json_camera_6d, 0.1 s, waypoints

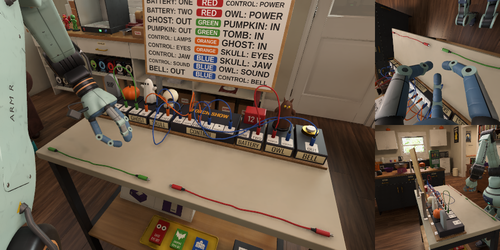R -177 36 599, 55 81 18, -55 20 81, 22, tips 0 -19 147, 17 10 147, -17 10 146. Base. Camera 491, 0 -83 -56
{"arm": {"position": [-0.177, 0.036, 0.599], "rotation": [-0.621, 0.546, -0.563, -0.554, 0.202, 0.807], "gripper": 0.022, "thumb": [0.000, -0.019, 0.147], "index": [0.017, 0.010, 0.147], "middle": [-0.017, 0.010, 0.146]}, "base": [0.000, 0.000, 0.000]}

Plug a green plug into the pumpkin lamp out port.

{"arm": {"position": [-0.168, 0.085, 0.609], "rotation": [-0.426, 0.534, -0.730, -0.606, 0.431, 0.668], "gripper": 0.023, "thumb": [0.000, -0.020, 0.147], "index": [0.017, 0.010, 0.147], "middle": [-0.017, 0.010, 0.146]}, "base": [0.000, 0.000, 0.000]}
